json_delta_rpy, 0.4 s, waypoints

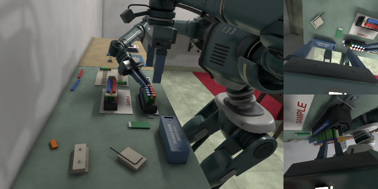R 350 -76 87, -61 61 -50, -71 -71 -1, 22. L 378 175 239, 0 0 -100, 0 -100 0, 110. Base. Camera 488 665 417, -16 -87 -46, -99 12 11

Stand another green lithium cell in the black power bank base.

{"right": {"position": {"x": 14.8, "y": -35.6, "z": 10.2}, "rotation": {"roll": -4.9, "pitch": -5.9, "yaw": 4.5}}, "left": {"position": {"x": -0.1, "y": 0.0, "z": 0.1}}, "base": {"forward": -0.3, "left": -0.2, "turn_left": 0.0}}
